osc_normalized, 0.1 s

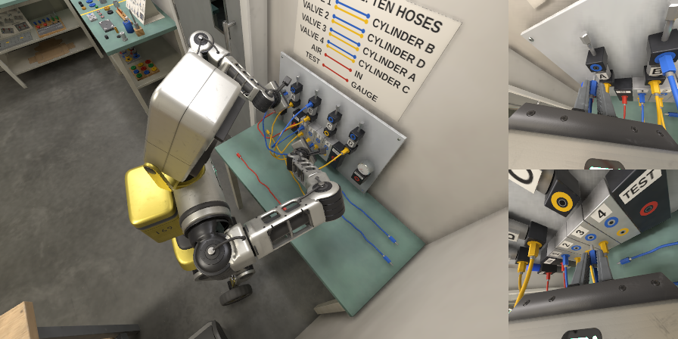R 538 145 146, 68 53 -51, 20 -80 -56, 15. L 490 329 303, 68 53 -51, 21 -80 -56, 15. Base. Camera 110 -379 986, 16 51 -84, 93 -37 -5

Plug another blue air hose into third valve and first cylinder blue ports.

[0.014, 0.002, -0.003, 0.000, 0.000, 0.000, 1.00, 0.017, 0.004, 0.000, 0.000, 0.000, 0.000, 0.99, 0.000, 0.000, 0.000]
